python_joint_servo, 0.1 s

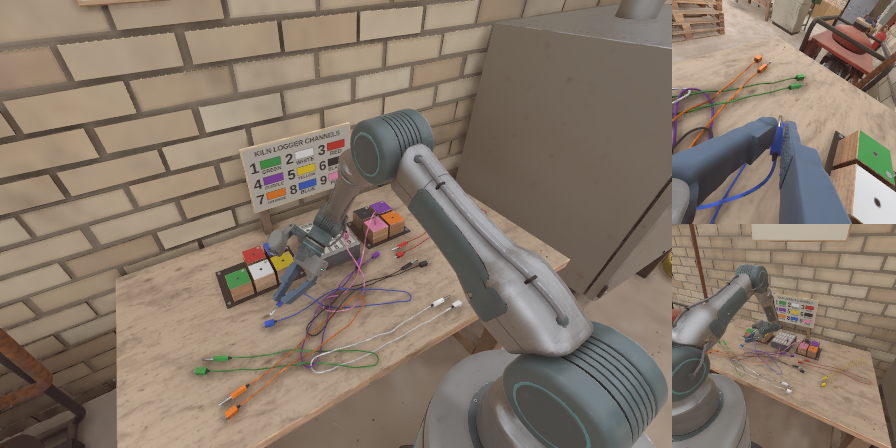R joints 1 61 89 59 67 25, 577 187 72, -20 80 -57, 95 31 9, 10. Torso joints 283. Base. Camera 45 324 760, 66 -40 -64, -54 -84 -3
arm.servo_j([0.018, 1.065, 1.559, 1.036, 1.174, 0.434])
arm.gripper.move(0.010)
torso.move(0.283)
base.move(0.000, 0.000, 0.000)

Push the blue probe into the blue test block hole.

arm.servo_j([-0.028, 1.022, 1.434, 0.794, 1.153, 0.646])
arm.gripper.move(0.000)
